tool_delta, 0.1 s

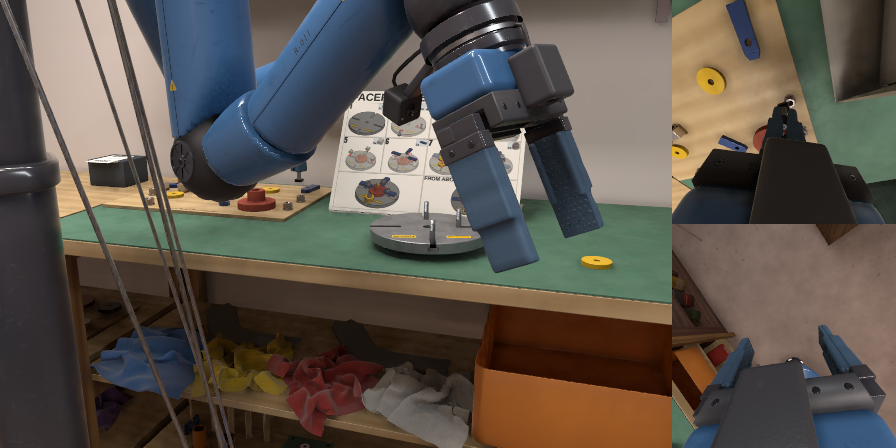R 141 113 394, 33 89 -31, -68 0 -73, 94. L -92 244 1446, 0 100 1, 64 0 -77, 8. Base. Camera 337, 0 26 97, 100 1 0

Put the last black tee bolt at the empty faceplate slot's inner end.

R500500500500500500500 L474546493499499522492 B500500500
